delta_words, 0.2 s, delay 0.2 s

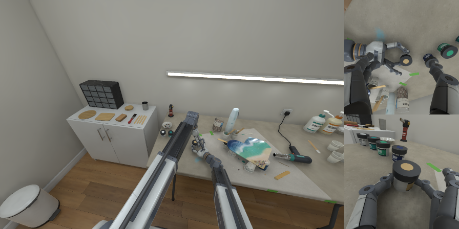R 196 784 661, -40 26 88, 87 -19 45, 67, tips 0 -23 148, 12 89 138, -12 32 146. L 159 660 609, 13 98 13, -62 -2 78, 119, tips 0 69 146, 12 -67 147, -12 -66 147. Camera 807, 0 57 82, 100 0 0

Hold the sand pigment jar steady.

R right 35 away 63 tipaway 0 close 15t500514495i500500500m500480495 L left 20 up 32 near 21 tipaway 7 tipright 7 open 7t500506499i500494500m500491499
